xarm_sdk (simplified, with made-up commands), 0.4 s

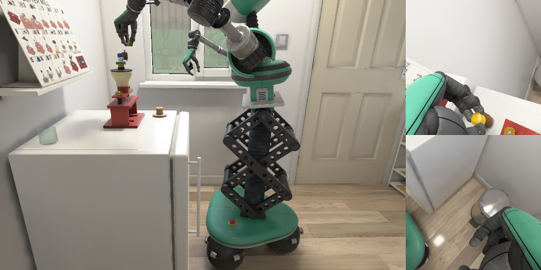R 373 -271 1010, -48 1 -88, 79 43 -43, 17, tips 15 24 124, 15 70 125, 7 43 74, -10 41 66, -21 39 60. L 573 199 1182, 2 3 -100, -89 46 0, 8, tips 15 -35 124, 24 -59 125, 6 -57 125, -10 -42 56, -22 -42 51. Base. Camera 56 1367 1219, 15 -93 -35, -99 -16 2
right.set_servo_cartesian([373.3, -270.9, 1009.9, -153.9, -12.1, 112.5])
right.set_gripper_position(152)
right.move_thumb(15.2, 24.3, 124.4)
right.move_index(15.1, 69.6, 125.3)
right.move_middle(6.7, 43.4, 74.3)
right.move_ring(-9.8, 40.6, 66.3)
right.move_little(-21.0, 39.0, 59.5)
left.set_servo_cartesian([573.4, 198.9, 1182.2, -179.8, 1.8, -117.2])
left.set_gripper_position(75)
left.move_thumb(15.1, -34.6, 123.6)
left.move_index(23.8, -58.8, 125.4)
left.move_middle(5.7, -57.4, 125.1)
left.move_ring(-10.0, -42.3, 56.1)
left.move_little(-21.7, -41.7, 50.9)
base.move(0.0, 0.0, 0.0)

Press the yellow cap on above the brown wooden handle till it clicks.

right.set_servo_cartesian([373.2, -270.7, 1010.0, -153.8, -12.2, 112.5])
right.set_gripper_position(149)
right.move_thumb(15.4, 24.5, 124.4)
right.move_index(14.6, 69.8, 125.4)
right.move_middle(6.6, 43.5, 74.5)
right.move_ring(-9.8, 40.7, 66.3)
right.move_little(-20.8, 38.9, 59.5)
left.set_servo_cartesian([601.9, 205.5, 1185.4, -179.7, 2.2, -117.3])
left.set_gripper_position(0)
left.move_thumb(16.9, -49.5, 118.8)
left.move_index(21.9, -49.3, 121.9)
left.move_middle(5.6, -50.5, 122.1)
left.move_ring(-10.0, -42.9, 56.1)
left.move_little(-21.2, -41.3, 51.1)
base.move(-0.1, 0.0, 0.0)
